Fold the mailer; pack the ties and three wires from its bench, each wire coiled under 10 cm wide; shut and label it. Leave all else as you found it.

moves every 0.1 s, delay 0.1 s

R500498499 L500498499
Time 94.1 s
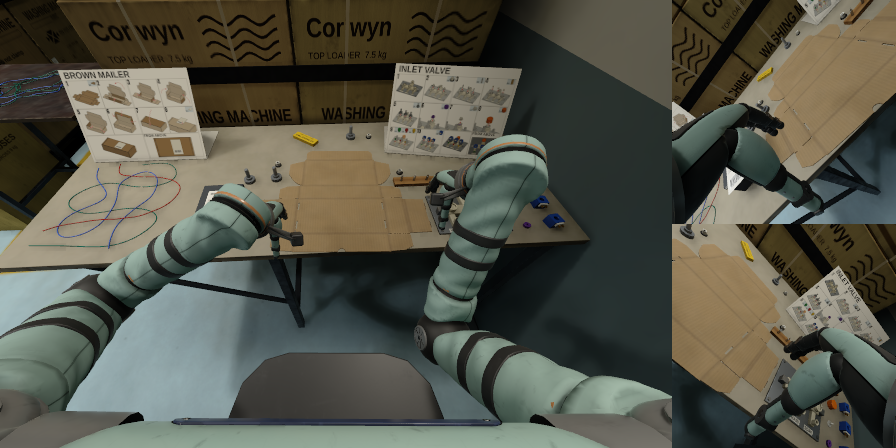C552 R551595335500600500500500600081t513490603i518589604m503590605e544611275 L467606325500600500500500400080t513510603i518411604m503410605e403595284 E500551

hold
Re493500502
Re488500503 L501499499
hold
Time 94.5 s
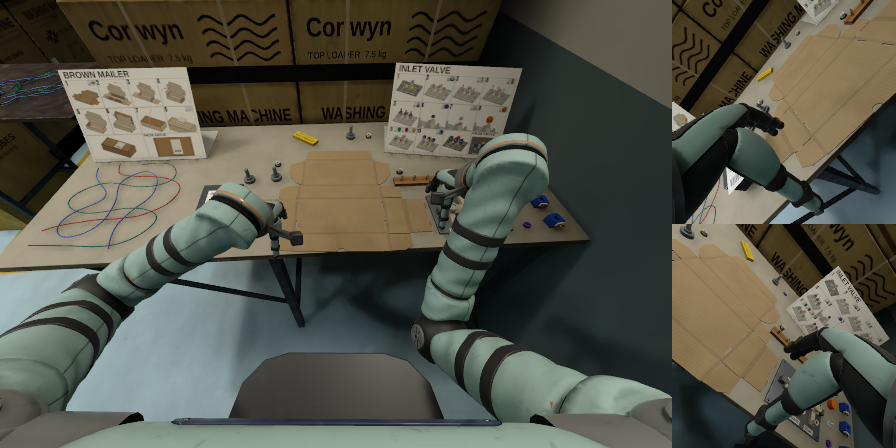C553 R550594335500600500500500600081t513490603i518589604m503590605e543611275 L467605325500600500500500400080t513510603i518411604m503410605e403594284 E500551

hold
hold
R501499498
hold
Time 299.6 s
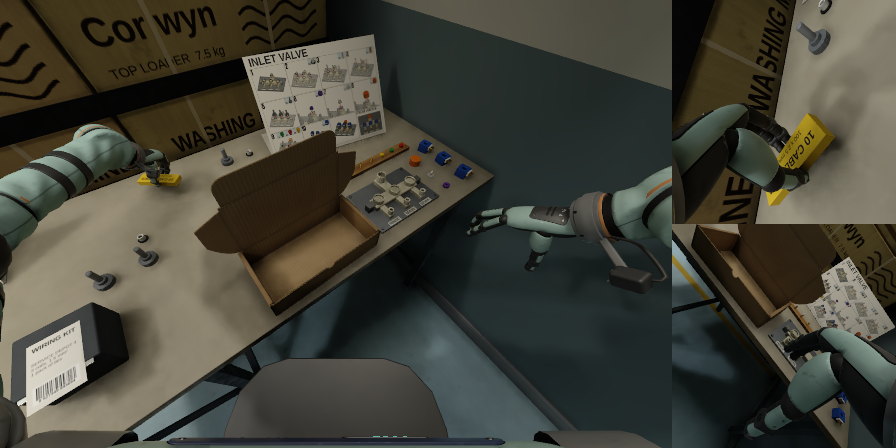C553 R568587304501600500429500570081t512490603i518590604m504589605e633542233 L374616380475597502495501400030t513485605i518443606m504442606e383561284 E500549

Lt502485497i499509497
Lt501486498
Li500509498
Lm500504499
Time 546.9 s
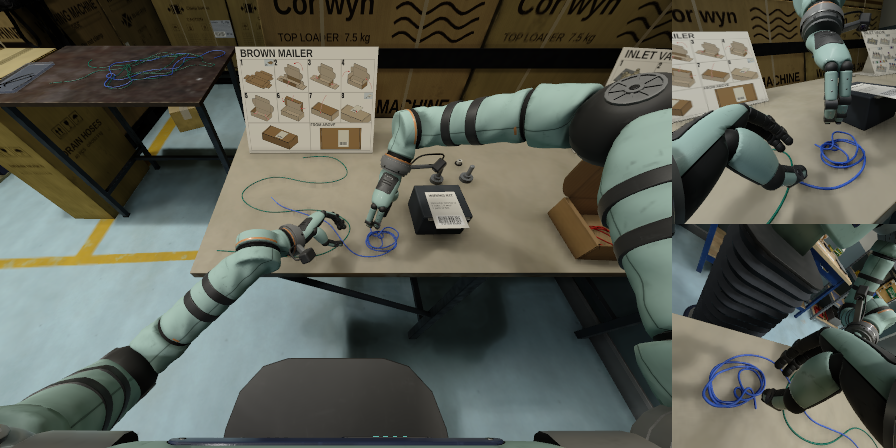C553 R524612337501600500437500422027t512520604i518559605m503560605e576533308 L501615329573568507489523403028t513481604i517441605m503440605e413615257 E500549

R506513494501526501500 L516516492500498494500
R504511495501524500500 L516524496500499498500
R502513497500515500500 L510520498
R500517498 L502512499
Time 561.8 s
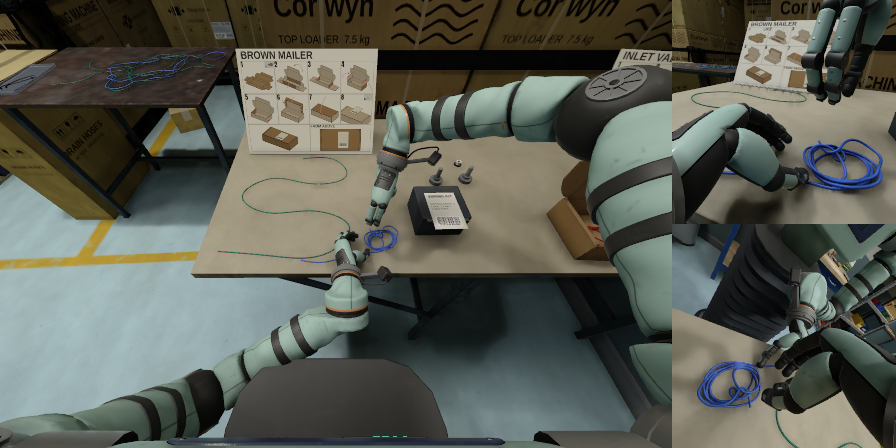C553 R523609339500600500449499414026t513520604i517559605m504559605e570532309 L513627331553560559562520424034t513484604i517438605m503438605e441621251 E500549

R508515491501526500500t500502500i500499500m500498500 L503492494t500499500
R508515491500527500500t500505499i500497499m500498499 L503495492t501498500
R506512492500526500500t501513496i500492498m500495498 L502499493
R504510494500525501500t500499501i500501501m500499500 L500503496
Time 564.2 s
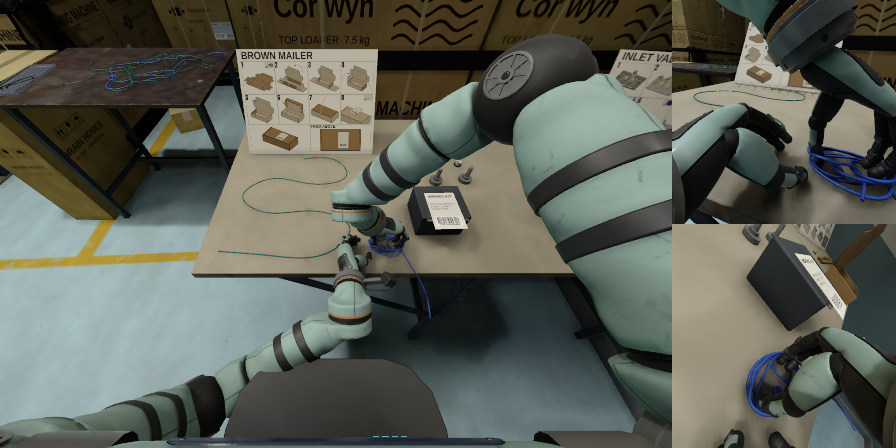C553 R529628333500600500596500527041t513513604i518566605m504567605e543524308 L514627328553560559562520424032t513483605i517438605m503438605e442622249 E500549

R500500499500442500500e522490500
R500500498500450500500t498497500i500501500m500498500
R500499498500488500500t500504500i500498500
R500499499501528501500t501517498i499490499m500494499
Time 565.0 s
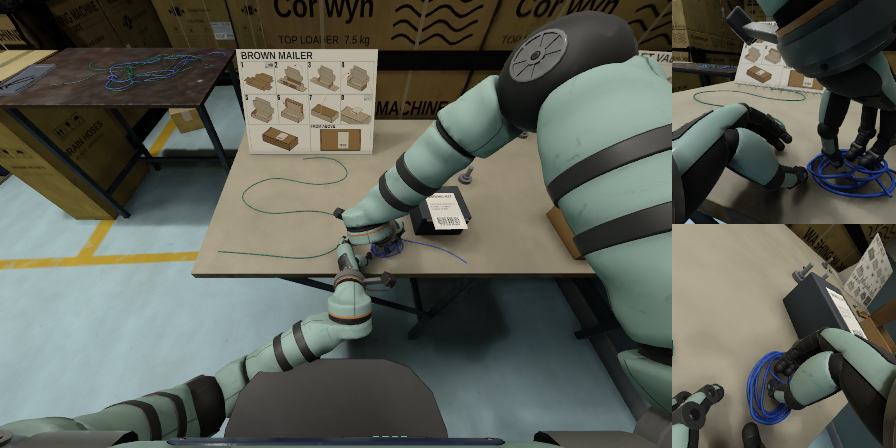C553 R529627332500600500585500553006t514535600i517550602m504557603e547522308 L514627328553560559562520424032t513483605i517438605m503438605e442622249 E500549

R501478499500525500500
R500474500500521500500
R498479501500524500500
R498490501500517500500
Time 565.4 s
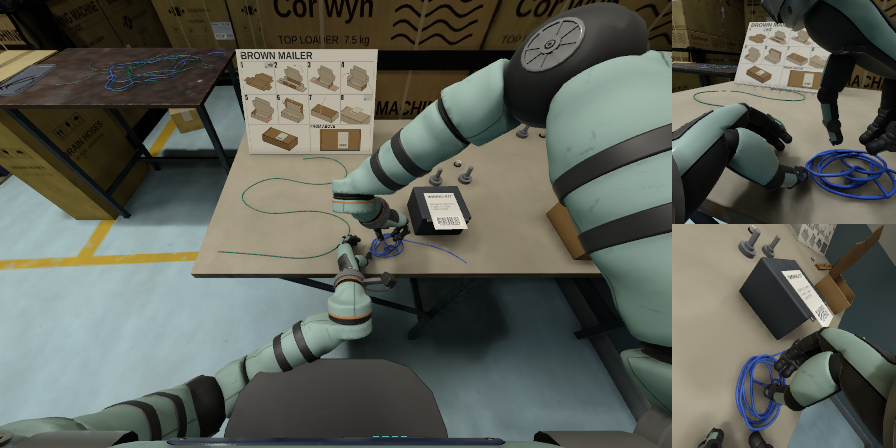C553 R528619332500600500599500515022t512523604i518557605m504558605e548520308 L514627328553560559562520424032t513483605i517438605m503438605e442622249 E500549

hold
hold
hold
R499497499500506500500 L499500498
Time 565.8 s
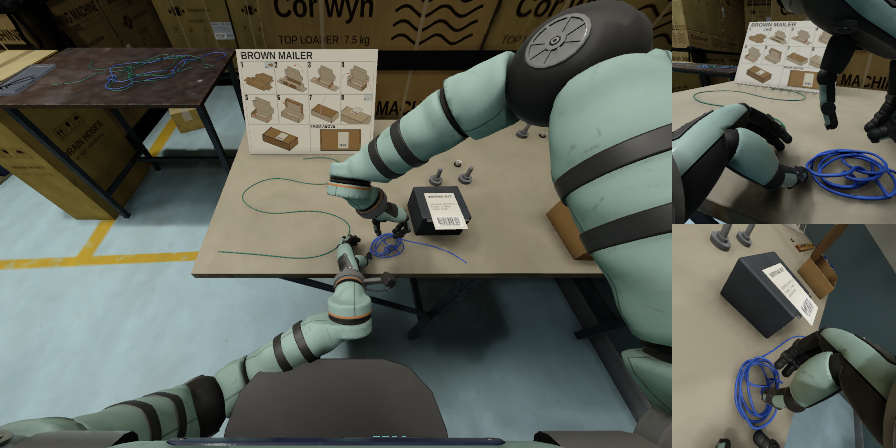C553 R528617333500600500600500500025t512520605i518558605m504558605e548520308 L514627328553560559562520424032t513483605i517438605m503438605e442622248 E500549

R498495500500513500500 L498501498501501500500
R498495501500515500500
R498495501500517500500 L499500500t499501500
R497493502500529500500
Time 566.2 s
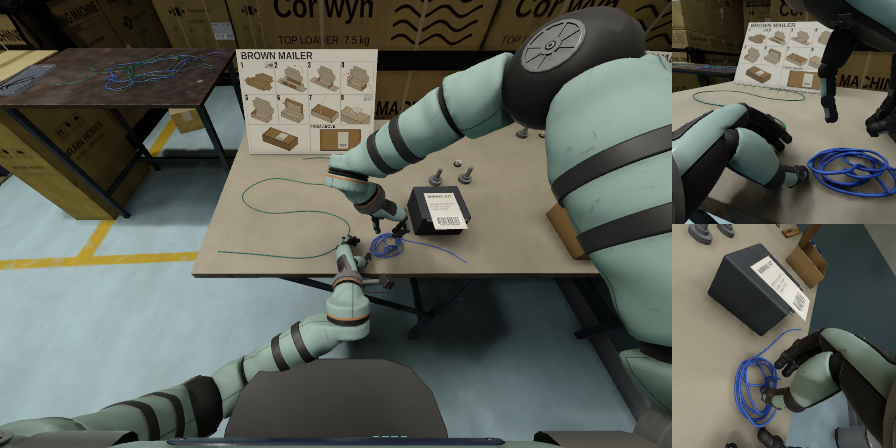C553 R527616333500600500599500484025t512520605i518558605m504558605e548521308 L514627328554560559562520424031t514482605i517438605m503438605e441622249 E500549

R495490503500542500500 Lt498501500
R494489504500547500500
R495489504500548500500 Lt497501500
R496490503500548500500
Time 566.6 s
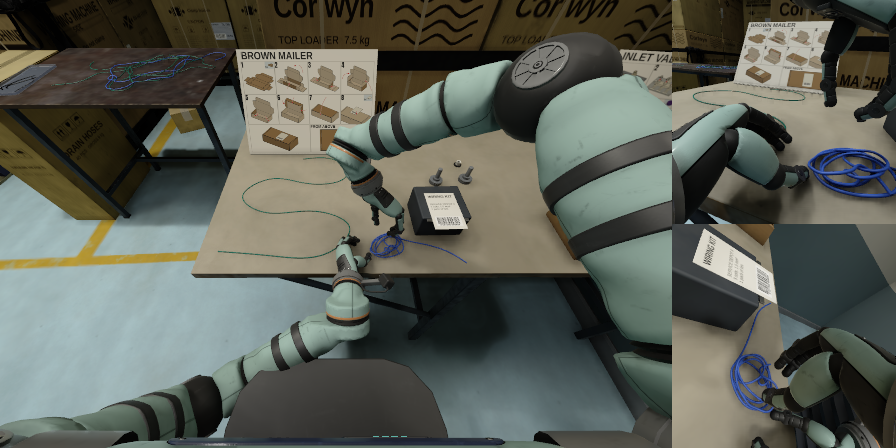C553 R525612335500600500575500434025t512520605i518558605m504558605e549526310 L514628328554560559562520424032t514483605i517438605m503438605e441622249 E500549

R497492503501548500500
R498495501501549500500 Lt496501499
R500498499500549501500
R501499499500548501500
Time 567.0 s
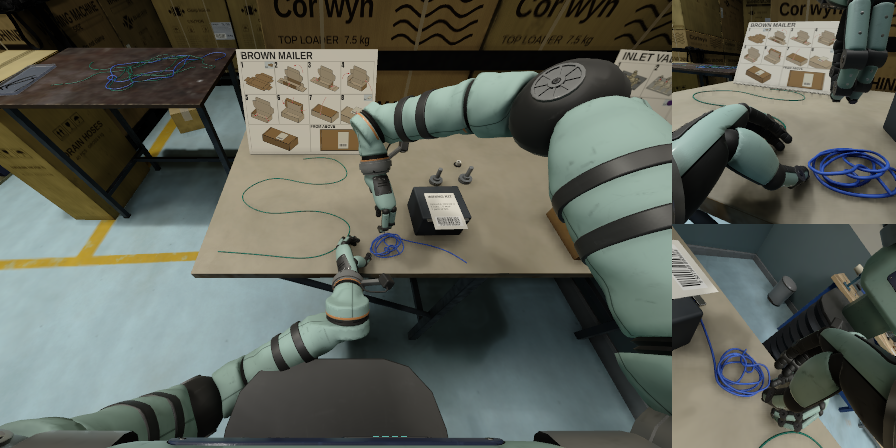C553 R524609336501600500510500401025t512520605i518558605m504558605e559531311 L514628328554560559562520424032t514483605i517438605m503438605e441622248 E500549

R501499498501545501500 Lt496501500
R500499498501528501500
R499499498500510501500 Lt496501500
hold
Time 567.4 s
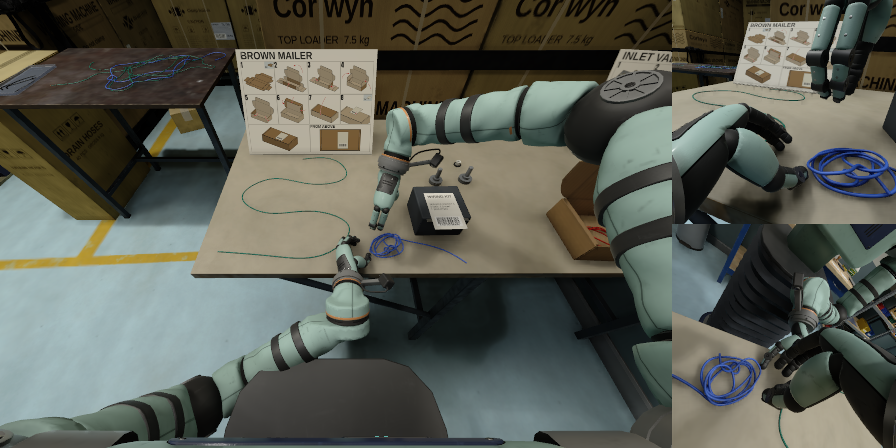C553 R524609336501600500451500413025t512520605i518558605m504558605e573532309 L513627328554560559562520424032t513482604i517438605m503438605e440622249 E500549

Lt496502501
hold
Lt495501501
L500498498t498500500i500501500m500501500
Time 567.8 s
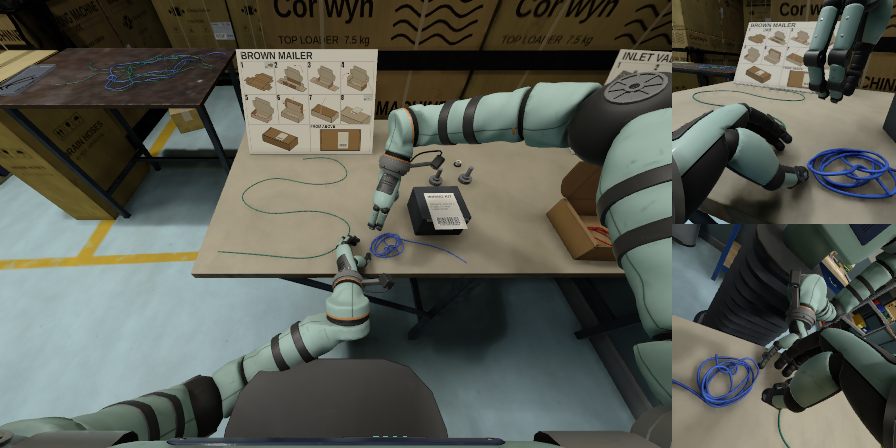C553 R524609336500600500450500413025t512520605i518558605m504558605e574533309 L514627328554560559562520424032t513483605i517438605m503438605e441622249 E500549

L500493496t500492499i500505500m500503500
L497489498500503500500t501483496i500511498m500506499
R500498499 L493487501500510500500t503475492i500516496m500509498
L489488505500517500500t500504500i500499500m500501500
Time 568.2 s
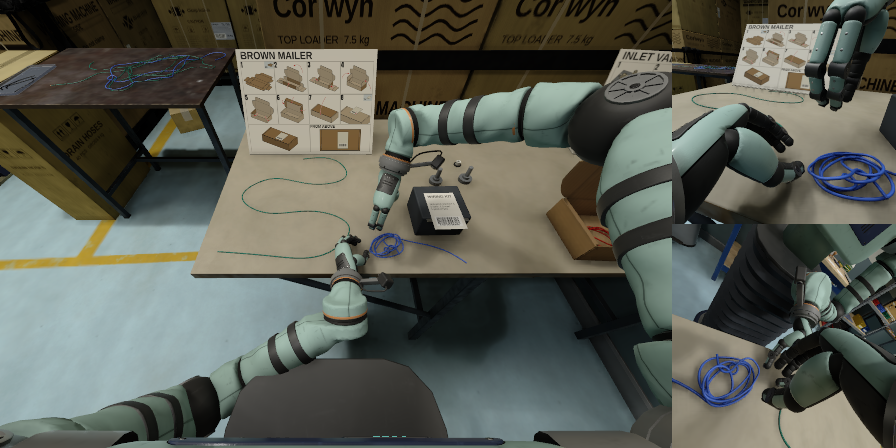C553 R523609336500600500450500413025t512520605i518558605m504558605e574533309 L513625327556560557559520421016t513472603i517445604m503442605e440622248 E500549

L487491510500522500500t499512503i500493502m500498501e451486531
L488494514500525500500e446477541
L491497516500527500500e448467546
R502503496500506500500t500502499e504499499 L497498518500528500500e456459549
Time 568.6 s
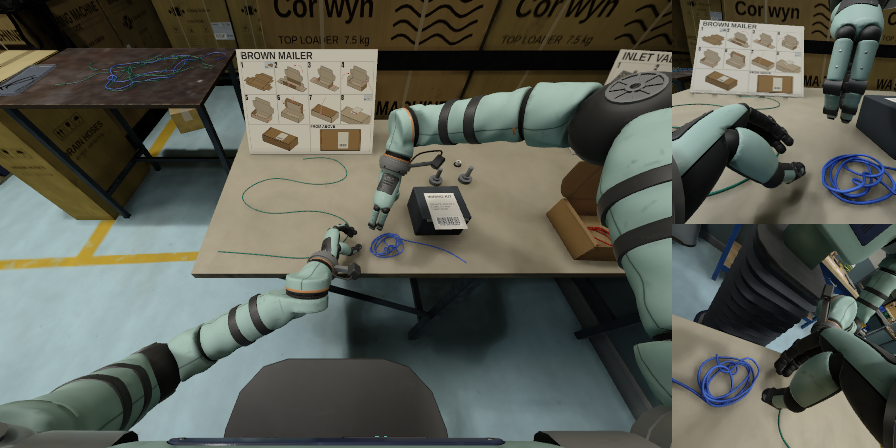C553 R524609336500600500450500413025t512520605i518558605m504558605e574532309 L509622331571560535529520407024t513479604i517442605m503442605e421616260 E500549

R506510492500517500500t501508499i500497500m500498500 L503498520500528500500e468453551
R510514489500525500500t500502500i500499500 L508499518500527500500e481451550
R511515487501527500500t501504500i500498500m500499500 L512500516499526500500
R510514488501527500500t501511497i499492498m500496499 L514503513499524500500
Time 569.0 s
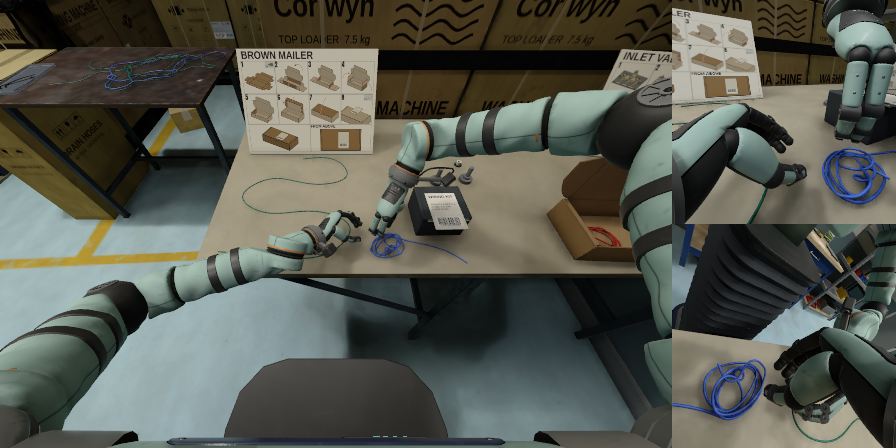C553 R527614333501600500428500430020t513525604i518557605m504557605e582533306 L512623338580560504490521403026t513480605i517441605m503442605e408598281 E500549

R508511491500528501500t500501500i500499500m499500500 L513506510500520500500
R504511494500521501500t499496501m500499501 L508508506500513500500
R501515496500510500500m500501501 L503509502500506500500
R500519498 L500508500
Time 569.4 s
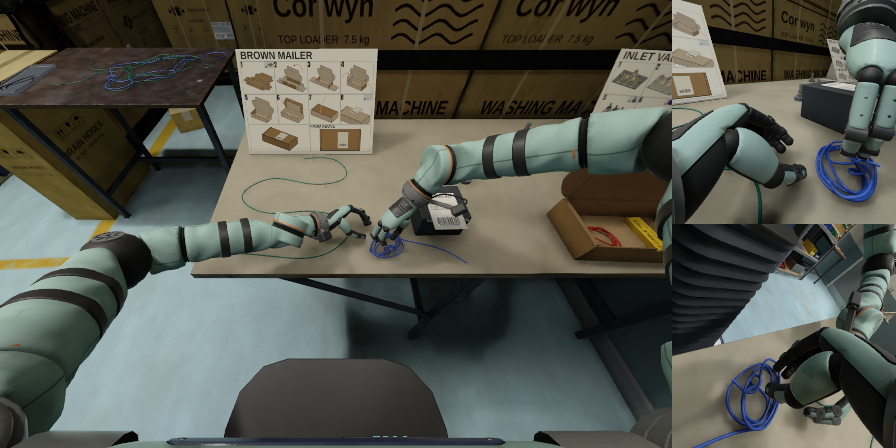C553 R529620330500600500409500458017t513526604i518555605m503556605e591534302 L516626341578560484466520408026t513480605i517441605m503442605e411583295 E500549

R499520499t500498500
R499515500500486500500t500494500i500505501m500505500
R500507501500463500500t500488500i500510501m500510500
R500502501500448500500t501486500i500510500m500513500
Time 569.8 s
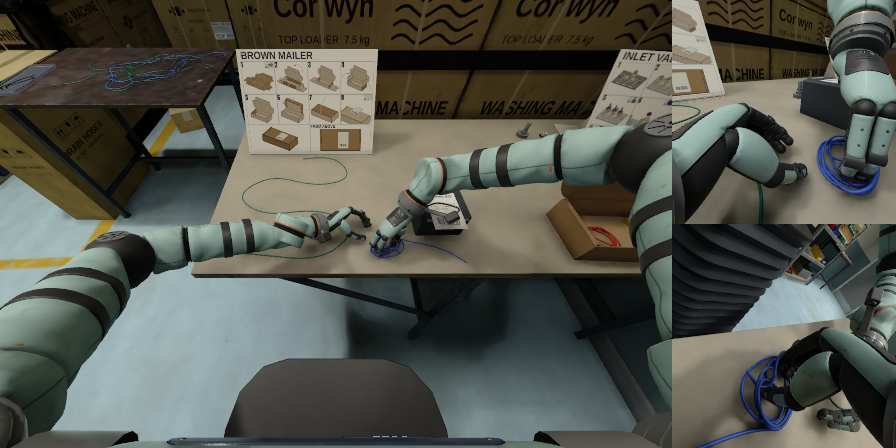C553 R529628330500600500416500445023t512521605i518558605m504556605e589540304 L516628342578560484465520408025t514480605i517441605m503442605e412584295 E500549

R499501501500442500500t501491499i500509499m500513500
R498501501500442499500t500496500i500507500m500511500 Lt498501500
R499500501500442499500i500505500
R499500501500441499500t498495500m500509501 L500499499500500500500t497501499
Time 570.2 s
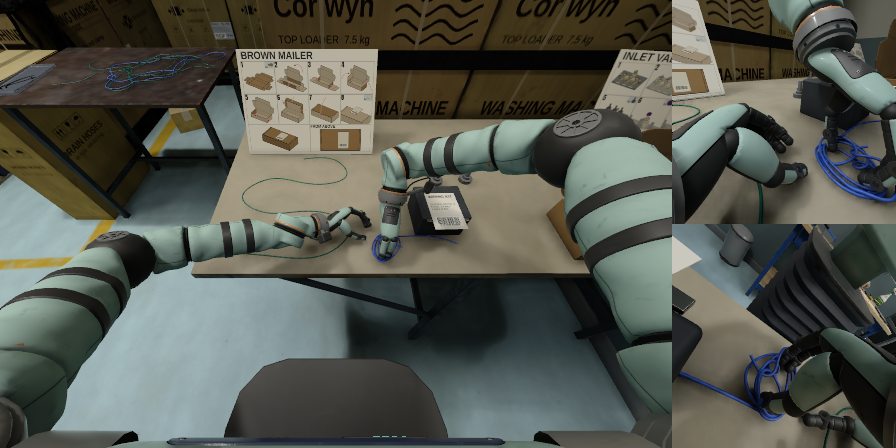C553 R529628331499600500486500401038t514515604i517567605m504566604e571543310 L516628342578560484465520408025t514480605i517441605m503442605e412584295 E500549

R499500501501441499500t498493500e454489502
R499500501501441499500t498492500i501502500
R500500501500441499500t498491500i501501500m500505501 Lt497501500
R501499501500442499500t499490501m500505502
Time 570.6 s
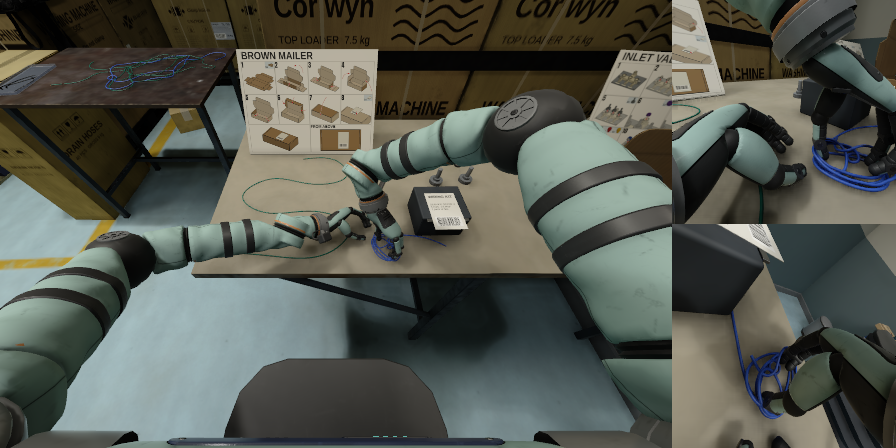C553 R529628332499600500567501426040t513516604i517568605m504568604e553538311 L516628342578560484465520408025t513479604i517441605m503442605e413584295 E500549

R501499501501442499500t498490501
R500499500501441499500t499489501i501501501m499505502 Lt497502501
R500499499500441499500i501501501m499505502 Lt496501501
R500500499500442499500t499490500
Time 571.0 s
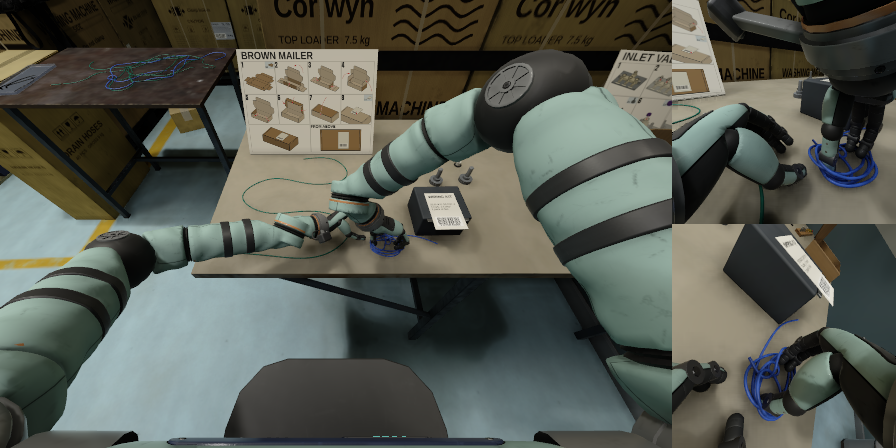C553 R529628332500600500600500505040t513514605i517566605m504567605e546528309 L516628342578560484465520408025t513480604i517441605m503442605e413583295 E500549

R501500499500442500500e502480495 Lt496502500
R501500498500442500500t498490499e513487498
R501500498500442500500i501503500
R501500499500455500500
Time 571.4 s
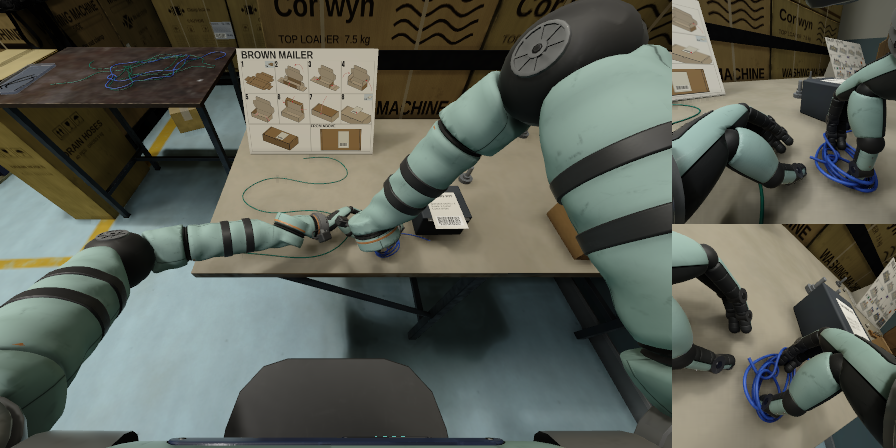C553 R529628332500600500560500580041t513512604i518565606m503566606e547520307 L516627342578560484465520408025t513479604i517441605m503442605e413583296 E500549

R500500498500478500500m500507501
Ri501504500
R500500500 Lt497502500
Ri501505500
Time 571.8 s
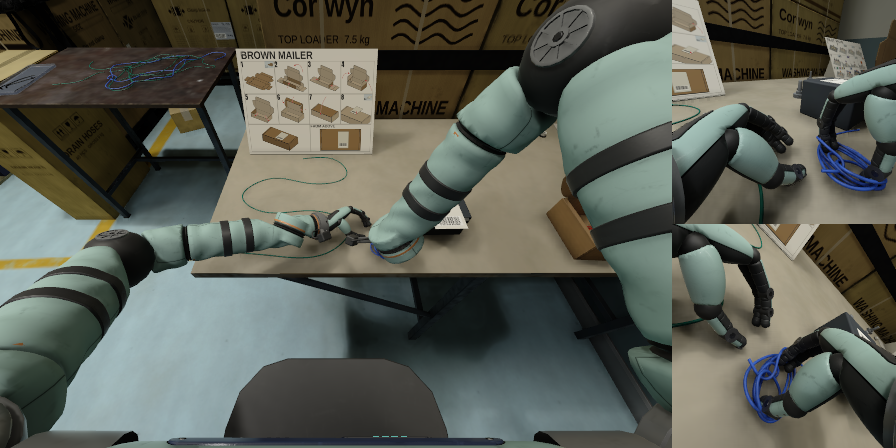C553 R528628332501600500533500594041t512512604i518565605m503566605e550517307 L516627342578560484465520408025t513480604i517441605m503442605e412583296 E500549

R501499501500512500500t500500501i500498500m500498500
R501499501500532501500t501502500m500497500
R500498500500545501500t501503500i500495500m500495500
R500496499500548500500t501504500i500495500m500495500 Lt497503500
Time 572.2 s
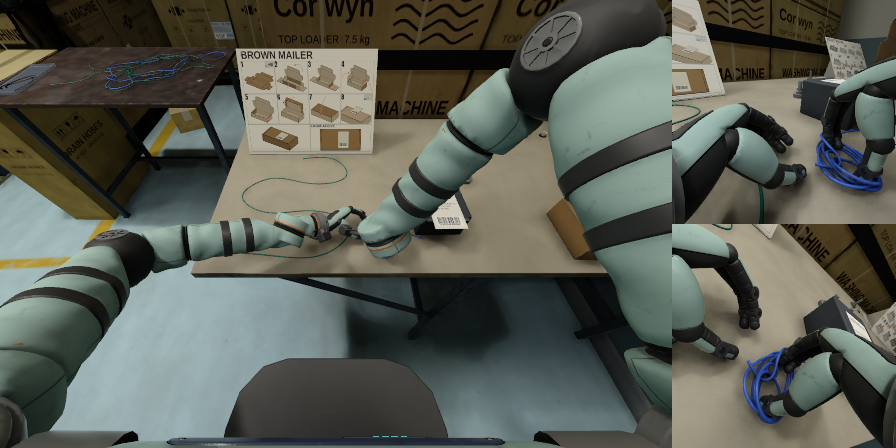C553 R529628332500600500561500579038t512513604i518564605m503564605e548518307 L516627342578560484465520408026t513480604i517441605m503442605e412583296 E500549

R500492499500543500500t500504500m500495500
R501488499500536500500t500504500
R501482499500528499500t500504500i500499500 Lt496502500
R500475499500521499500t501510499i500493499m500497499
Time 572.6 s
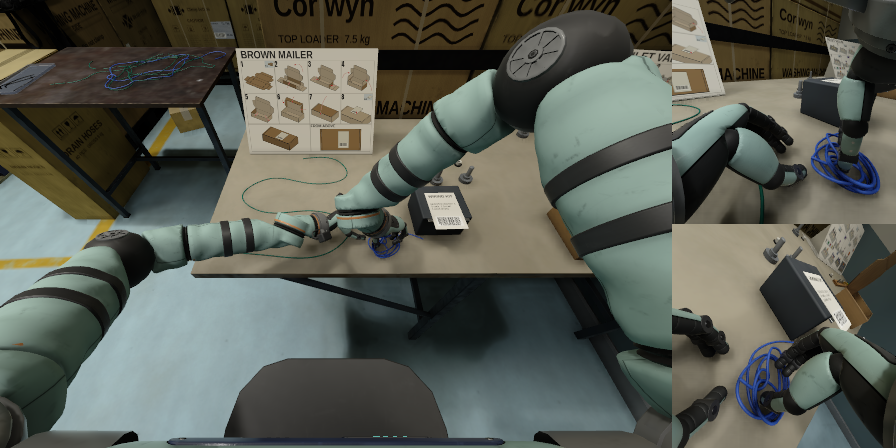C553 R529624332500600500595500530029t512517604i518559605m503559605e546521308 L516627342578560484465520408026t513480604i517441605m503442605e412583295 E500549

R499475501500524500500t500501500i500499500m500500499
R497481503501536500500t500500501i500501500m500501500
R496487504500546500500t500497501
R495489505500548500500t500499500
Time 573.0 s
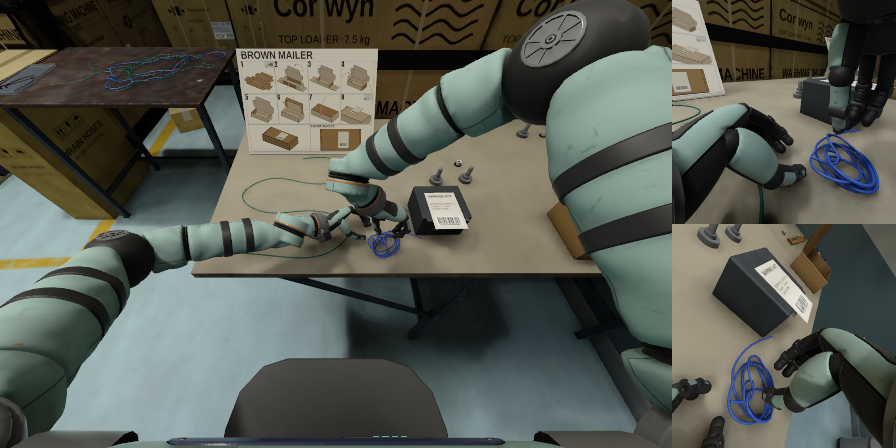C553 R527615333500600501599500483025t513520605i518558605m503558605e547519307 L516627342578560484465520408026t513480604i517441605m503442605e412583296 E500549

R495489505500548500500
R495489504500548500500
R495489503501548501500 Lt496502501
R497491502501548501500
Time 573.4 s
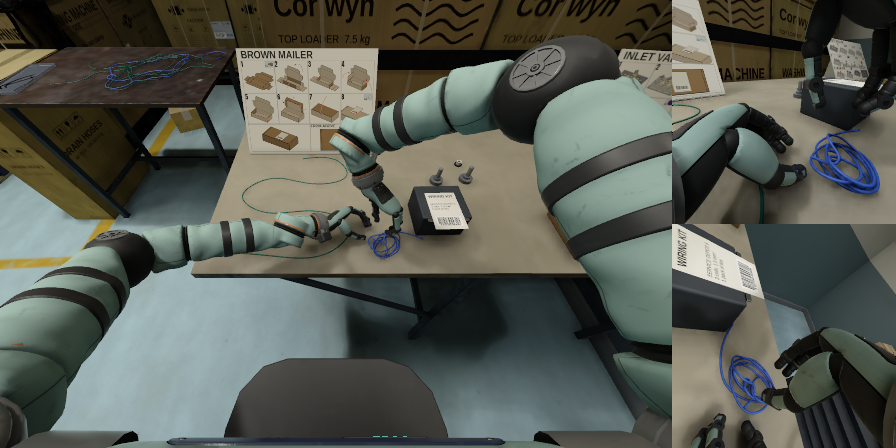C553 R525611335500600500561500421026t513520604i518559605m503559605e549526309 L516627342578560484465520408026t513480604i517441605m503442605e412583295 E500549

R499494501500548500500
R500498500500549500500
R501500499501549501500 Lt496503500
R502499499501548501500
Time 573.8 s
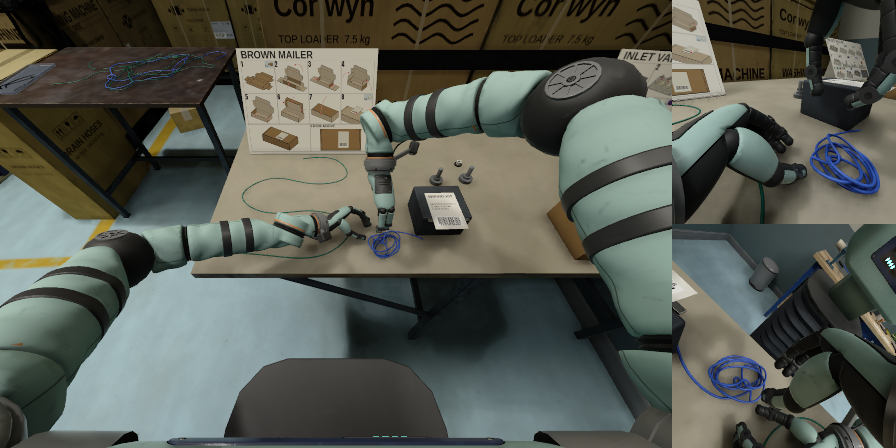C553 R524609336501600500491500400026t513520604i518559605m503559605e560530310 L516627342578560484465520408025t513480605i517441605m503442605e412583295 E500549

R502498499500537501500
R501499498500518501500 Lt496503499
hold
hold
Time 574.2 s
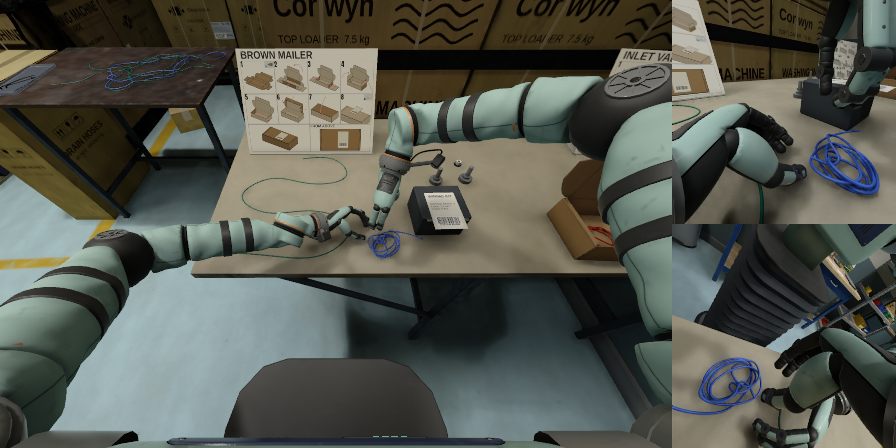C553 R524609336500600500450500413026t513520604i518559605m503559605e573531309 L516627342578560484465520408026t512480605i517441605m503442605e412583296 E500549

hold
R502502498501522500500t500501500
R503505497501544500500t500508498i500495499m500498499
R505505496500552501500t500502500i500498500m500498500
